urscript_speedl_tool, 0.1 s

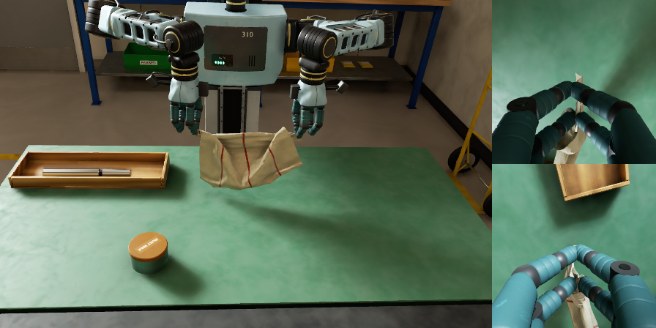R -123 517 925, 0 100 1, 18 -1 98, 0, tips 18 -2 131, 19 6 133, -19 11 131, -19 -4 131. L 169 521 938, 0 100 1, 22 1 -98, 0, tips 18 2 131, 19 -7 133, -19 -5 132, -19 9 132. Base. Camera 706, 2 56 83, 100 -4 0

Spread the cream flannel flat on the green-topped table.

speedl(in_tool([0.024, 0.091, 0.089, 0.00, 0.00, 0.00]), a=5) # right
rq_move(254) # right
set_thumb([0.000, 0.000, 0.000]) # right
set_index([0.000, 0.000, 0.000]) # right
set_middle([0.000, 0.000, 0.000]) # right
set_ring([0.000, 0.000, 0.000]) # right
speedl(in_tool([0.021, -0.093, 0.085, 0.00, 0.00, 0.00]), a=5) # left
rq_move(255) # left
set_thumb([0.000, 0.000, 0.000]) # left
set_index([0.000, 0.000, 0.000]) # left
set_middle([0.000, 0.000, 0.000]) # left
set_ring([0.000, 0.000, 0.000]) # left
set_base([0.000, 0.000, 0.00])
